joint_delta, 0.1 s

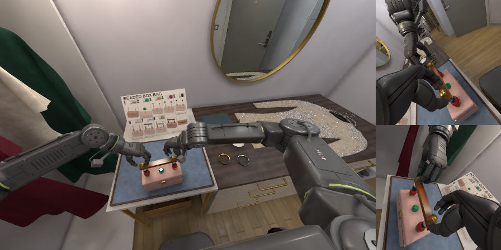R joints 71 38 -87 122 51 -60 45, 429 -1 1065, -6 6 -100, 70 71 0, 29, tips 12 18 104, 20 60 105, 4 59 105, -8 35 48, -18 34 44. L joints 66 57 -77 114 101 -60 -37, 418 132 1063, -9 -1 -100, -7 100 0, 28, tips 13 -19 104, 20 -61 106, 4 -58 105, -8 -35 48, -18 -34 44. Torso joints 866. Base. Camera 135 -13 1539, 70 -12 -71, -17 -98 0

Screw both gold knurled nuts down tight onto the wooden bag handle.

R510501507504515492499514t501494500i500507500m501508500r500500504l500499503 L509501507504508490507515t500507500i499493499m501490500r500500504l500501503 B500500500
